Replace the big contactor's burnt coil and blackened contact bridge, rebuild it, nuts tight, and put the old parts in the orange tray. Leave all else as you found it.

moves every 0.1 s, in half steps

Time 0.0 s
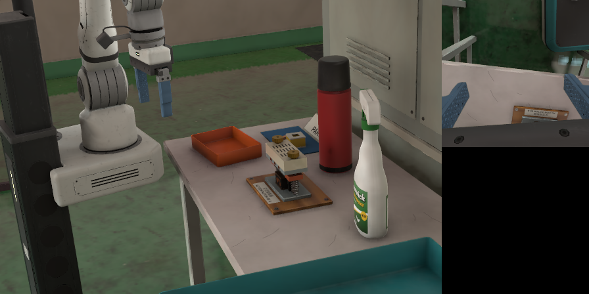C521 R458611607501600500454501589110e421526689

R500500500500500500460
R510502506500502500460
R525504516500506500460
R548508529500512500460
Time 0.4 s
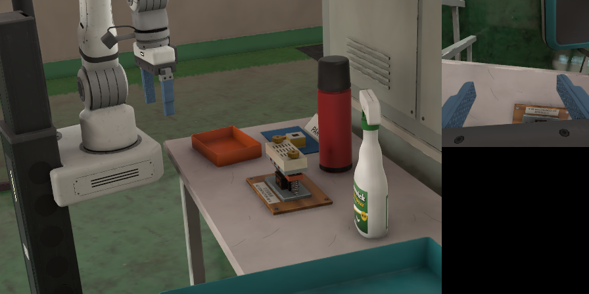C521 R461612609501600500457501590089e422526689

R569514542500520500460
R583518551500524500460
R588518557500524500462
R590518556500524500500
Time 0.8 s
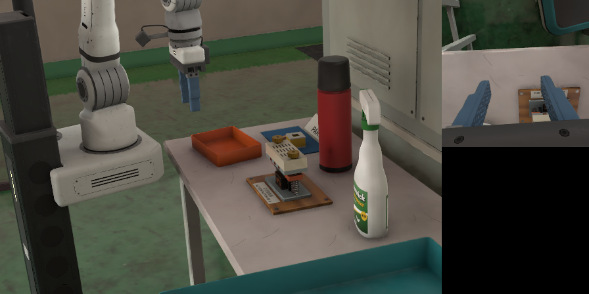C521 R477615619500600499472501596053e425526691

R590518556500524500500
R590520556500526500500
R590518556502526499500
R590518556502524499500
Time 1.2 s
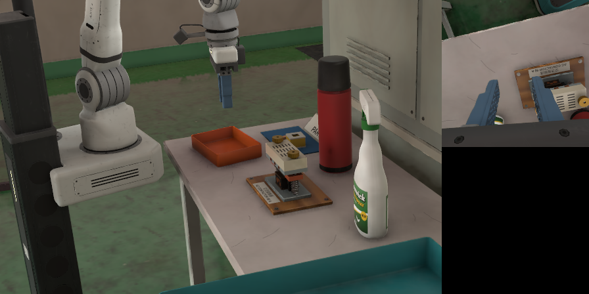C521 R496619631500600500490500599037e431527690

R591518553499524498500
R589520554499524498500
R586518553500524500500
R572516545502520499500
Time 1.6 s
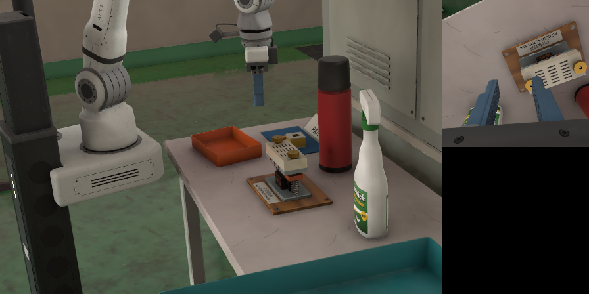C521 R514623642499600500506501600037e440530689

R552512533502514499500
R528506519501508497500
hold
hold
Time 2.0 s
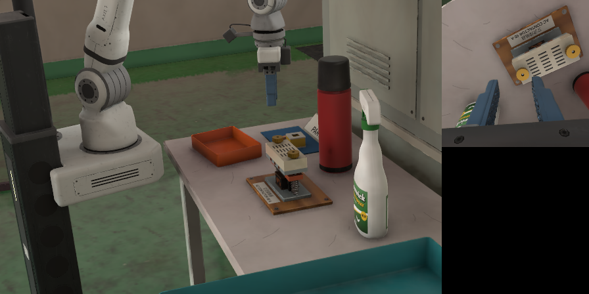C521 R519624645500600500512500599037e444531689

R500498500500500500500
hold
R500500500
R500504500500518500500
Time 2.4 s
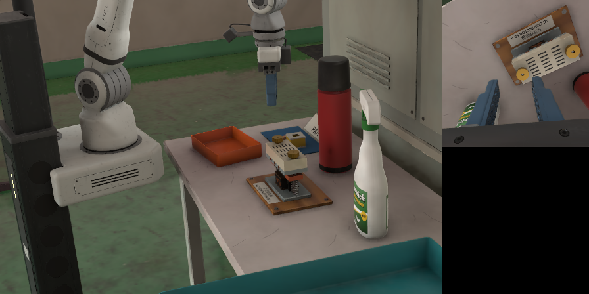C521 R519624645500600500512500599037e444531689

R504510500500544500500
R510518501500570500500
R512524500500586500500
R510526501500596500500
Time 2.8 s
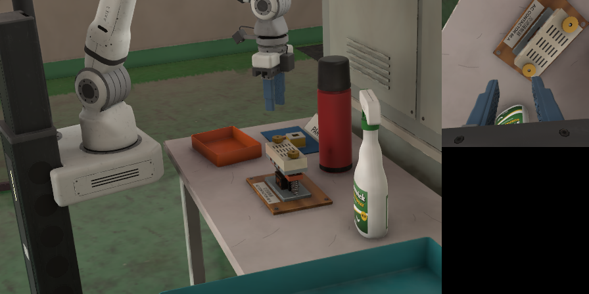C521 R521628645500600500559500581037e447532688

R510526501500600500500
R511524503498600501500
R511524503497600499500
R510526501499600498500
